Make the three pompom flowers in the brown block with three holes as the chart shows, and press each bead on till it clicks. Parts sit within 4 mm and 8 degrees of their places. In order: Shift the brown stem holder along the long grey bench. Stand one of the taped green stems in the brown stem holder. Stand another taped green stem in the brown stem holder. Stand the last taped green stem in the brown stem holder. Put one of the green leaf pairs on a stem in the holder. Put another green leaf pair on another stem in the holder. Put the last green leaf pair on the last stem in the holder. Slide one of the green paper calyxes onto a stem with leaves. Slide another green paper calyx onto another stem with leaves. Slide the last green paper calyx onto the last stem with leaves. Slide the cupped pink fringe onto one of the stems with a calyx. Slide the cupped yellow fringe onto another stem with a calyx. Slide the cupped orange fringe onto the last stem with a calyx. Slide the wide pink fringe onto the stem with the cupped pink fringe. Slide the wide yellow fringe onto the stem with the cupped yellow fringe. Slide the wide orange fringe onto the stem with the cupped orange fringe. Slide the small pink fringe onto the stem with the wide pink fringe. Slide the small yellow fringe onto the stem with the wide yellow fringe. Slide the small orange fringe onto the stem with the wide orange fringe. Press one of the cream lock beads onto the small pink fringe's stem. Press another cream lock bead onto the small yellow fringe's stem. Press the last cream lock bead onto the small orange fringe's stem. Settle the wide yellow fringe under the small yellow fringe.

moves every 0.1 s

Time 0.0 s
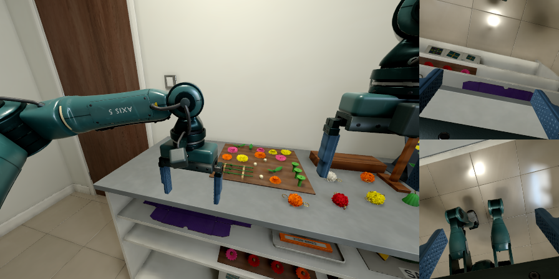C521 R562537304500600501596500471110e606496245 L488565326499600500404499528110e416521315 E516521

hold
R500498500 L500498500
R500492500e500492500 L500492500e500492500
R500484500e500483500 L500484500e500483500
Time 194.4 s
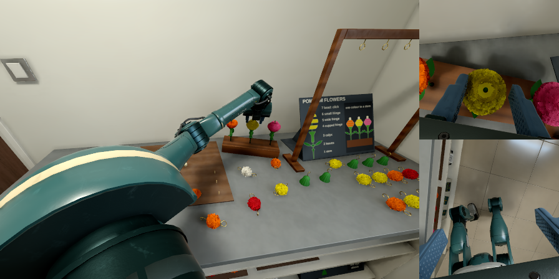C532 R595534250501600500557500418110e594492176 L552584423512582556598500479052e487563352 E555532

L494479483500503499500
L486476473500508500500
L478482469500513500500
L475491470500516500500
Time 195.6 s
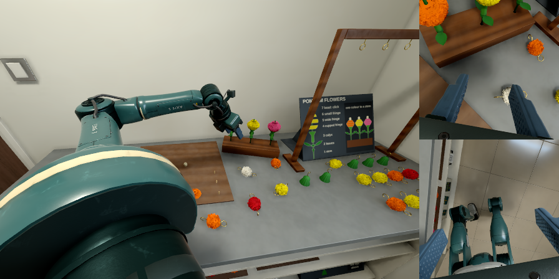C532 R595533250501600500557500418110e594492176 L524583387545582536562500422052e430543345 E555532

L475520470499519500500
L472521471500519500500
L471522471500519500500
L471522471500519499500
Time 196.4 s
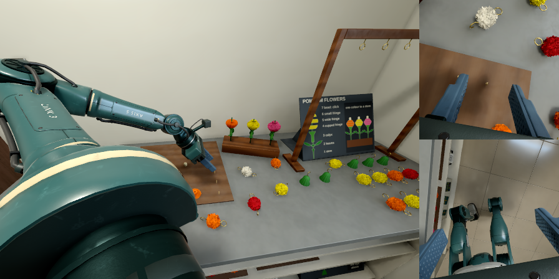C532 R595533250501600500557500418110e594492176 L500601362557582506511499401052e414520325 E555532

L472523470500520501500
L472522470501520500500
L474520472500518500500
L480515480500513501500
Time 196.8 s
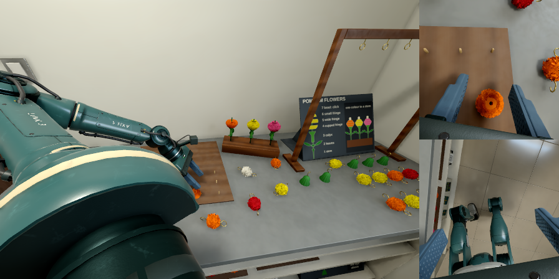C532 R595533250501600500557500418110e594492176 L489610350557582491485499401052e408524319 E555532

L487510487500509501500
L494505494
hold
hold
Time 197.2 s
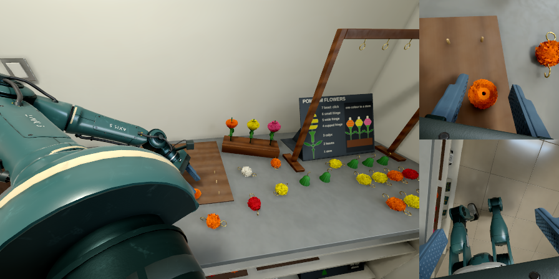C532 R595533250501600500557500418110e594492176 L487612348556582488480499402052e407524318 E555532

L500507501500498500500
L500513501501495500500
L500518502501494500500
L500520501500494500500
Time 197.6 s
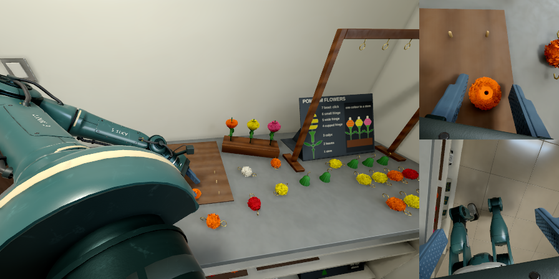C532 R595533250501600500557500418110e594492176 L487618348557582492486500401052e408525319 E555532

L500519501
L500515500
L500508500
hold
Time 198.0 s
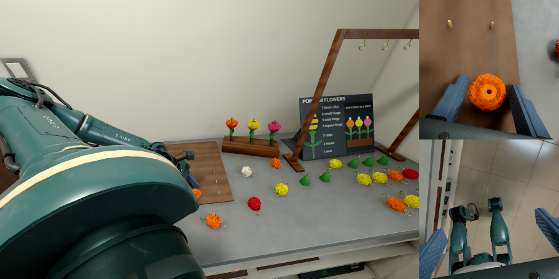C532 R595533250501600500557500418110e594492176 L487622348557582493488500401052e409527322 E555532

L500501500500500501500
L500501500500500501497
hold
hold
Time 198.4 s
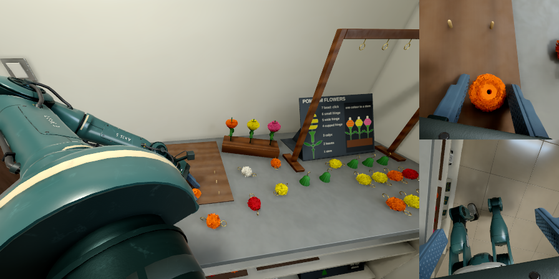C532 R595533250501600500557500418110e594492176 L487622348557582493488500401049e409527323 E555532

L500501500500500500497
hold
L500501500500500500497
hold
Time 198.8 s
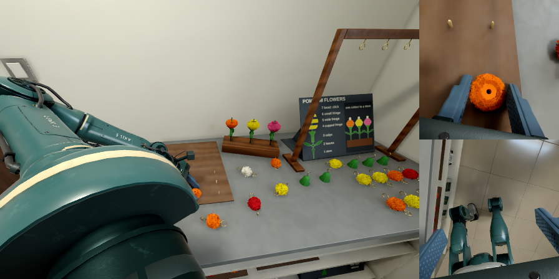C532 R595533250501600500557500418110e594492176 L487622348557582493488500401043e409527322 E555532

L500501500500500500497
hold
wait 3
L500492500
L501481502500499500500e495494490
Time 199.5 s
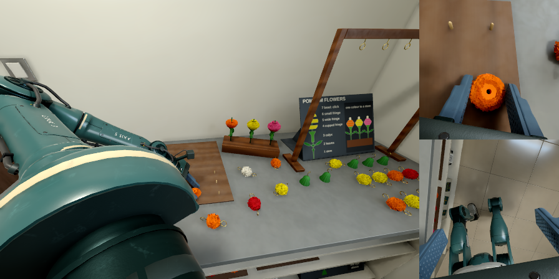C532 R595533250501600500557500418110e594492176 L487620348557582493488500401042e409526322 E555532

L506470513500497500500
L511466525500495500500
L515467535500493500500
L518467540500491500500
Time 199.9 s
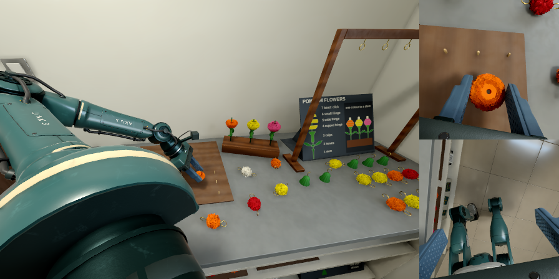C532 R595534250501600500557500418110e594492176 L492607360557582498497500400042e409524321 E555532

L518468541500491500500
L518469540500491499500
L518469541500491499500
L518468541500491500500
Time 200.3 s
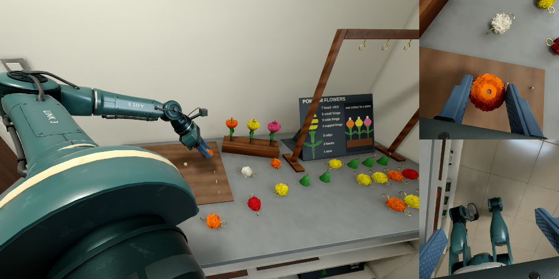C532 R595534250501600500557500418110e594492176 L499593377557582505510500400042e413525327 E555532

L518469541500491500500
L518470540500491500500
L518471541500491500500
L518473543500491500500
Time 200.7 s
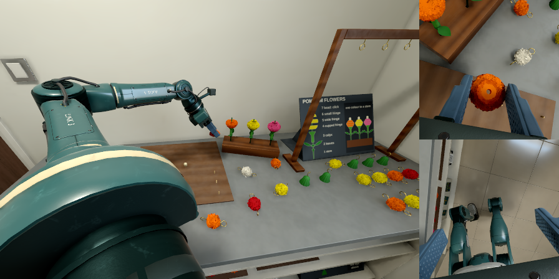C532 R595534250501600500557500418110e594492176 L507581394555582512523500403042e420531336 E555532

L519478546501490499500
L520485548501489499500
L520493548501489500500
L520498546500490500500
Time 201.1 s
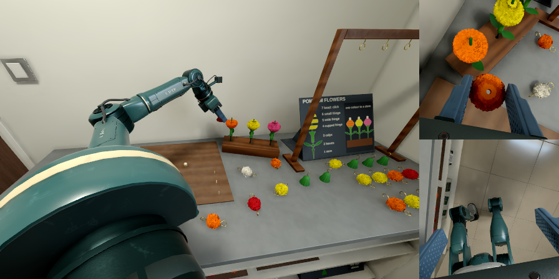C532 R595534250501600500557500418110e594492176 L514575414553582521537499407042e435548347 E555532

L517499536501492500500
L512499525501494501500
L506499513
L502500505
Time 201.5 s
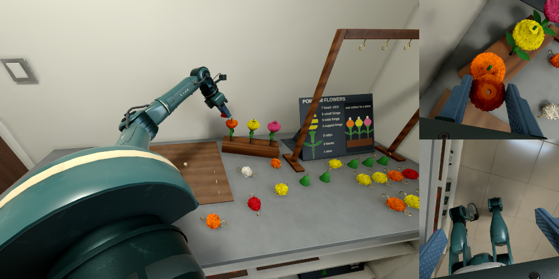C532 R595534250501600500557500418110e594492176 L519575423551582524544499410042e449555352 E555532

hold
hold
L511500505501500499500
L521501509
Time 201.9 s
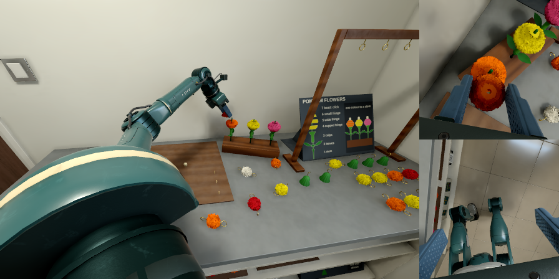C532 R595533250501600500557500418110e594492176 L521575424552582525544500410042e450555353 E555532

L523505510501500500500
L516508507
L508510504
L502511502
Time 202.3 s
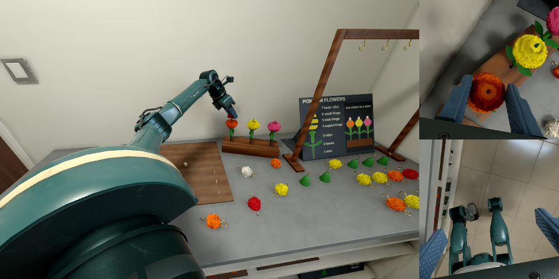C532 R595534250501600500557500418110e594492176 L527579427551582526544501410042e458557354 E555532

L502513500
L503513499
L503511499
L503509499
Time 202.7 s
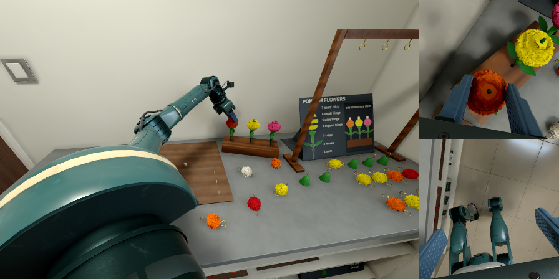C532 R595534250501600500557500418110e594492176 L528584427551582526544501410042e458559354 E555532

L502506499
hold
hold
hold
L500501500500500500510
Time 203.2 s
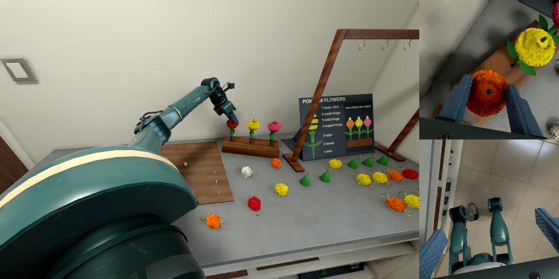C532 R595534250501600500557500418110e594492176 L528585427552582526544501410043e458559354 E555532

hold
hold
hold
L497495499
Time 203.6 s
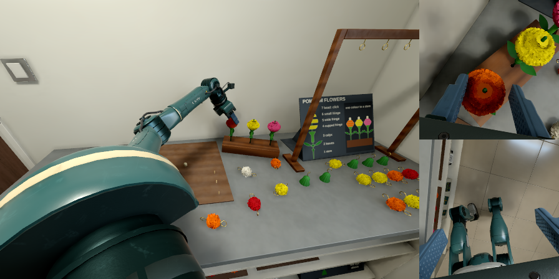C532 R595534250501600500557500418110e594492176 L528585427551582526544501410052e457559354 E555532

L492486496
L481479490500498499497
L468477482500494499500
L457483475499490500497
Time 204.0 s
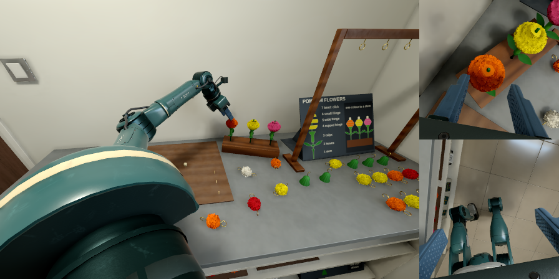C532 R595534250501600500557500418110e594492176 L518577421550581529549501413046e447556352 E555532

L453493470499486500500
L454506468499485500497e438438465
L455518468499485500500e452436461
L457528470499486500497e466449463
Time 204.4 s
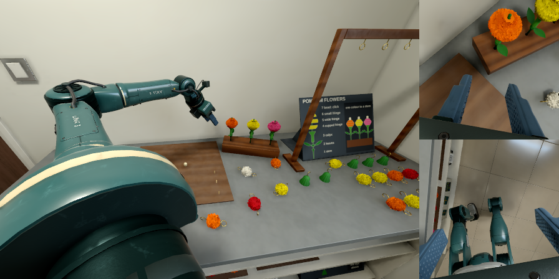C532 R595533250500600500557500418110e594492176 L499580409543581539567501425040e423533339 E555532

L460537473499487500500
L463539475499488499497
L464541476499488500500
L465541476499488501497
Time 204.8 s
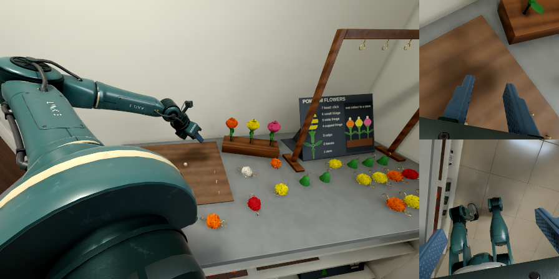C532 R595534250501600500557500418110e594492176 L484597398535581546579501439034e416519328 E555532

L466541476499489501500e494493489
L470535479499490500497e492502491
L478526484500492499500
L487515490500496500497
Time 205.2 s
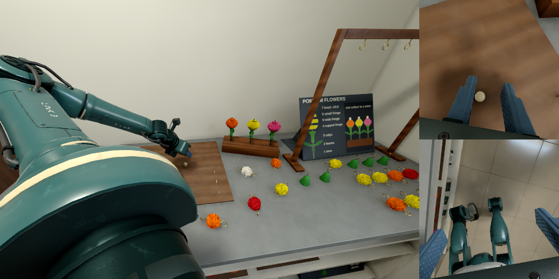C532 R595533250501600500557500418110e594492176 L473610390529581550586500449028e413518323 E555532

L495507496
hold
hold
L500500500500499500500
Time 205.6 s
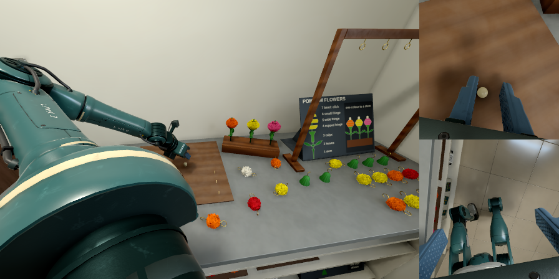C532 R595533250501600500557500418110e594492176 L472610390529582550586501450028e412519323 E555532

hold
L500500500500500500500
L499504500
L499511501
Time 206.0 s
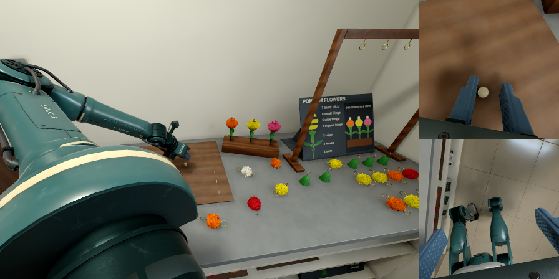C532 R595533250501600500557500418110e594492176 L472612390529582550587501450028e412520323 E555532

L499517502499500500500
L499519502
L499518501
L499516500
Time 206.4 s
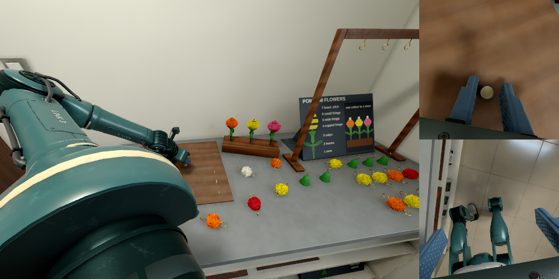C532 R595533250501600500557500418110e594492176 L471619390529582550587500450028e413525326 E555532

L500511500
hold
hold
hold
L500500500500500500472
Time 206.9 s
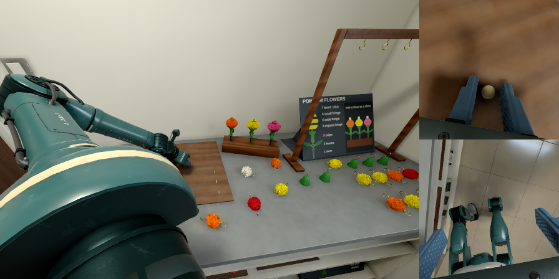C532 R595533250501600500557500418110e594492176 L471621390528582550587500450028e413527327 E555532

hold
hold
hold
hold
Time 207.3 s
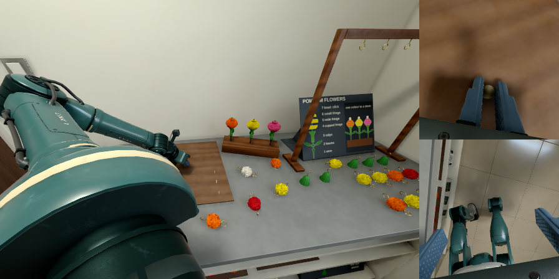C532 R595533250501600500557500418110e594492176 L471621390528582550587500450015e413527327 E555532

hold
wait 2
L500490500
L503479500
L513469503
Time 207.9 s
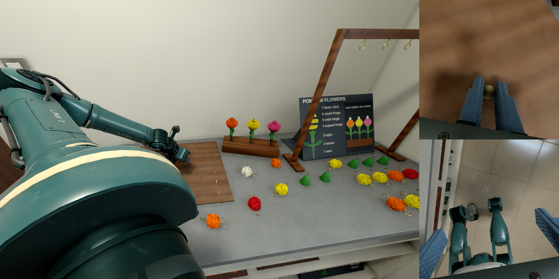C532 R595533250501600500557500418110e594492176 L472615390528582550587500450015e413524326 E555532

L526464506
L535461508
L538461508
L538462508
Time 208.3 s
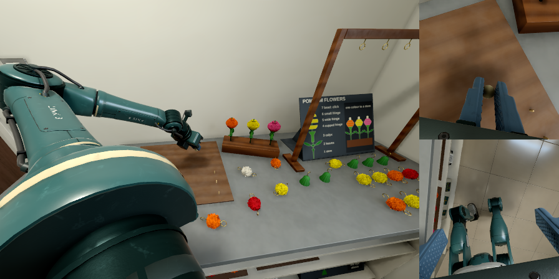C532 R595533250501600500557500418110e594492176 L487599394528582549587500450015e415522328 E555532

L539462509
L539463509
L540463509
L542467510
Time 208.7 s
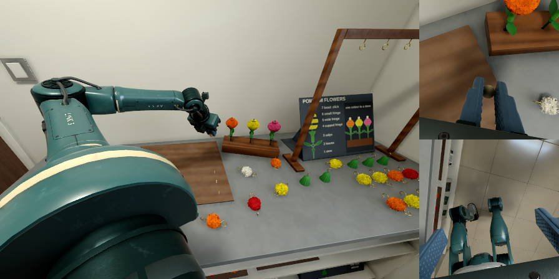C532 R595533250501600500557500418110e594492176 L504584397528582549587500450015e420530336 E555532

L545471510
L548478511
L550484512
L552490512501500500500
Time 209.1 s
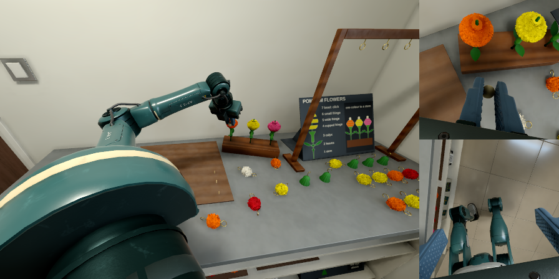C532 R595533250501600500557500418110e594492176 L524575402529582549587500450015e438551349 E555532

L553495512
L554498511
L554500511
L555500512
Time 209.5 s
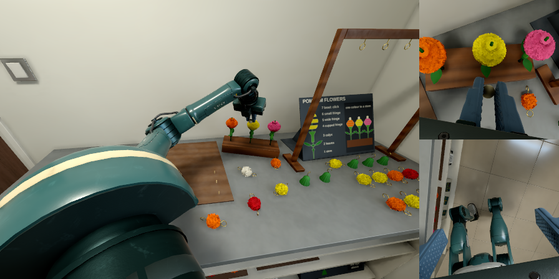C532 R595533250501600500557500418110e594492176 L546574407528582549587500450015e465561354 E555532

L554500512
L554500512
L550500511
L540500509
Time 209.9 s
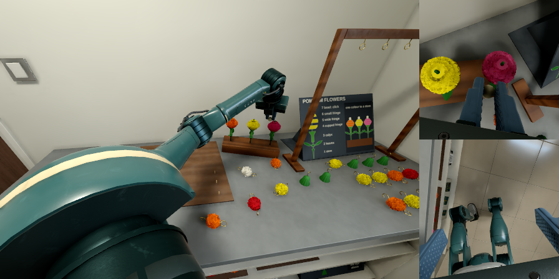C532 R595533250501600500557500418110e594492176 L568574411528583549587500450015e489559353 E555532

L526500506
L513501504
hold
hold
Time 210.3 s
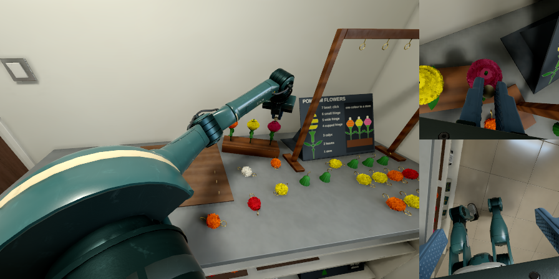C532 R595533250501600500557500418110e594492176 L573574413529582550587500450015e496556351 E555532

L499500501
L500500502
L503501509
L507502517
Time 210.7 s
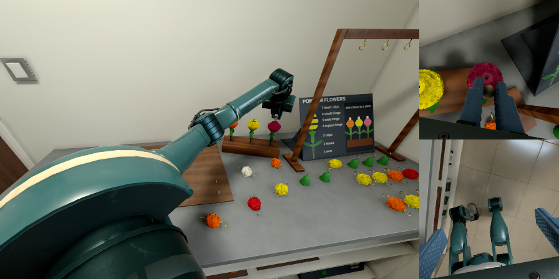C532 R595533250501600500557500418110e594492176 L574575415529582549587500450015e498556351 E555532

L507505517
L505507512
L502509506
L501509503
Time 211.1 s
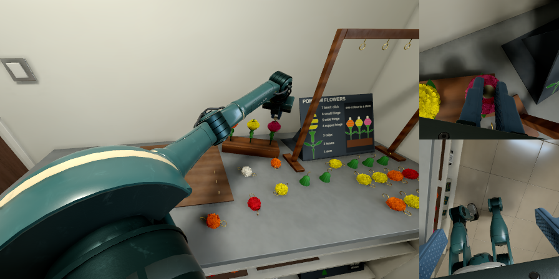C532 R595533250501600500557500418110e594492176 L575578420529582550587500450015e502554349 E555532

L501507499
L502503497
L502501496
L502501497
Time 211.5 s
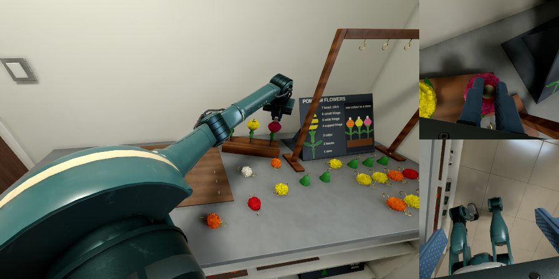C532 R595533250501600500557500418110e594492176 L576579418529582550587500450015e502555349 E555532

L501501498
L501502499
L500505500
L500508500
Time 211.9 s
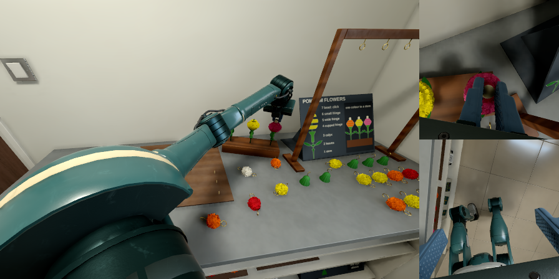C532 R595533250501600500557500418110e594492176 L577580418529582550587500450015e502555349 E555532

L499510500
L499513501
L499514501
L499513501
hold
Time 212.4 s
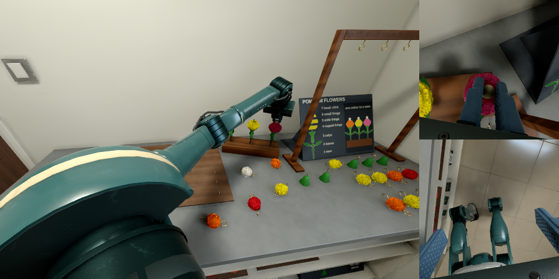C532 R595533250501600501557500418110e594492176 L577580418530581551586500450015e501557350 E555532

hold
L499507501
L499502501498500502510
L500501501
hold
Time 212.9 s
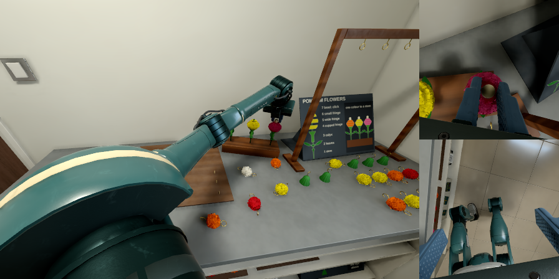C532 R595533250501600500557500418110e594492176 L576580418529582550587500450025e502555349 E555532

hold
L499498499
L498491497
L493484494
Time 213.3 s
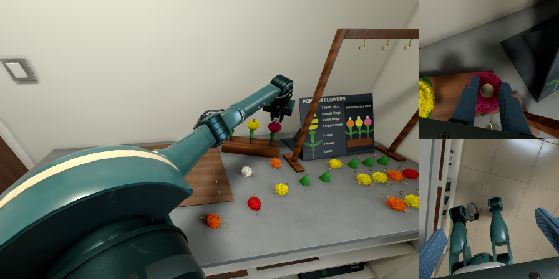C532 R595533250501600500557500418110e594492176 L576579418529582549586500450025e501555349 E555532

L480482487500502500500
L464486481500505500500
L453493480500507500500
L449498481500507500500
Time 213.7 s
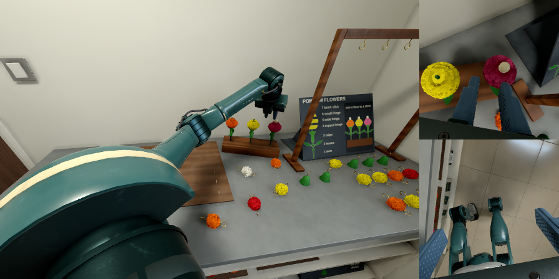C532 R595533250501600500557500418110e594492176 L563573411532582548583500445025e485559354 E555532

L448501481499508500500
L447501481499508500500
L447502482499508500500
L448504482499508500500
